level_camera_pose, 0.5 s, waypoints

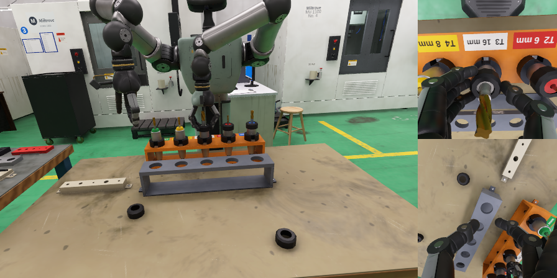R -241 182 664, 1 100 0, -51 1 86, 23, tips 0 -21 145, 23 103 129, 0 20 147, -23 103 129. L -32 282 880, -1 100 0, 100 1 -6, 43, tips 0 29 144, 23 -23 145, 0 -32 146, -23 -24 145. Base. Camera 450, -2 36 93, 100 5 0
R440546416501600500449501586023t500500500i500500500m500500500r500500500 L492570470499600500600501494043t500500500i500500500m500500500r500500500 B500500500

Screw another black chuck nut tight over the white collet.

R440545416501600500449501586023 L491570470499600500537501407029t500497500i500498501m500506499r500498501
